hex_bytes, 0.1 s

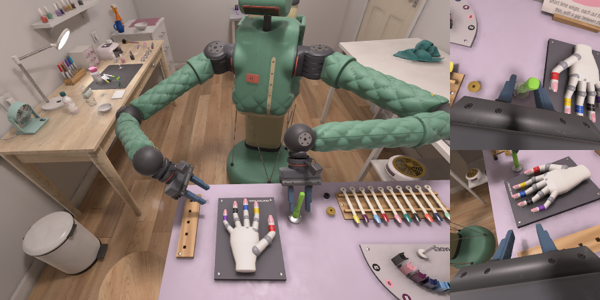R -112 603 402, 70 71 -12, -17 0 -99, 45. L 185 599 339, -1 78 -63, -100 0 2, 36. Base. Camera 675, -5 71 71, 100 7 0

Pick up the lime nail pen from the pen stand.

80080080080080080096A800800800800800800FFE800800800
